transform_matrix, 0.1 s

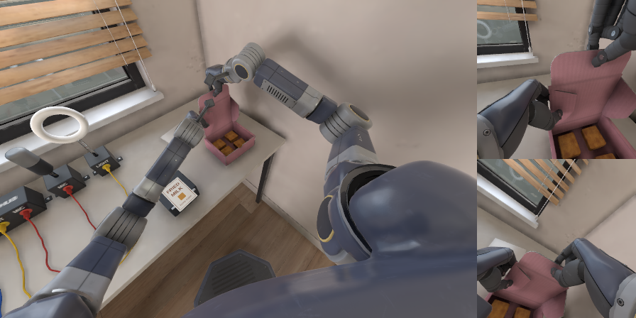R 667 -168 256, 30 9 -95, 91 27 31, 0, tips 15 42 122, 17 54 124, 6 45 63, -10 43 56, -22 42 51. L 646 -112 140, 34 -54 -77, -91 -39 -13, 0, tips 15 -40 122, 16 -55 123, 6 -44 64, -10 -41 57, -21 -40 52. Base. Camera 102 -31 606, 55 -23 -80, -39 -92 0
right matrix: -0.285 0.910 0.301 0.667 0.958 0.271 0.087 -0.168 -0.002 0.313 -0.950 0.256; gripper: 0.000; thumb: 0.015 0.042 0.122; index: 0.017 0.054 0.124; middle: 0.006 0.045 0.063; ring: -0.010 0.043 0.056; little: -0.022 0.042 0.051
left matrix: 0.223 -0.912 0.344 0.646 -0.745 -0.387 -0.543 -0.112 0.628 -0.135 -0.766 0.140; gripper: 0.000; thumb: 0.015 -0.040 0.122; index: 0.016 -0.055 0.123; middle: 0.006 -0.044 0.064; ring: -0.010 -0.041 0.057; little: -0.021 -0.040 0.052
base: 0.000 0.000 0.000

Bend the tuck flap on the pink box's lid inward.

right matrix: -0.288 0.910 0.298 0.666 0.958 0.274 0.088 -0.166 -0.001 0.311 -0.950 0.254; thumb: 0.018 0.065 0.110; index: 0.021 0.030 0.112; ring: -0.010 0.044 0.055
left matrix: 0.220 -0.913 0.343 0.641 -0.746 -0.384 -0.544 -0.107 0.629 -0.136 -0.766 0.140; thumb: 0.015 -0.039 0.122; index: 0.016 -0.055 0.122; middle: 0.006 -0.044 0.066; ring: -0.010 -0.041 0.059; little: -0.021 -0.040 0.053
